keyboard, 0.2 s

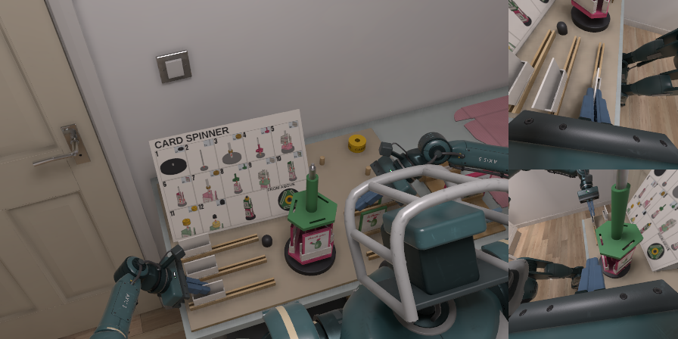R 189 938 762, -76 61 -23, -29 0 96, 0. L -194 1125 665, 68 71 21, 29 1 -96, 2. Base. Camera 1202, -4 73 69, 100 6 0

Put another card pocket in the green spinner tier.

L> r6 x2
